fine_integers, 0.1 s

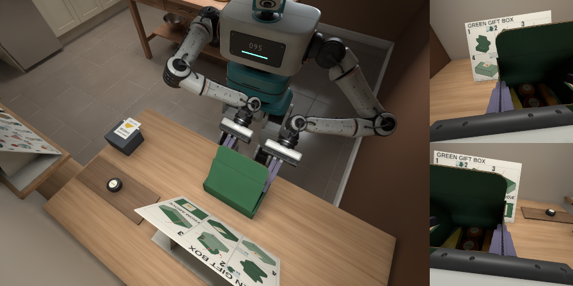R 493 26 113, 90 -9 -43, -11 -99 -1, 2. L 510 216 113, 90 -5 -43, -5 -100 1, 2. Base. Camera 824 215 850, -46 -28 -84, -47 88 -3
49336,2625,11336,26124,-1563,16512,174,50955,21621,11311,26200,-573,16612,174,0,0,0

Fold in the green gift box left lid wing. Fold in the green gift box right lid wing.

48867,2604,10326,25265,-1541,17790,18,50480,21745,10307,25316,-489,17769,33,-3,5,0
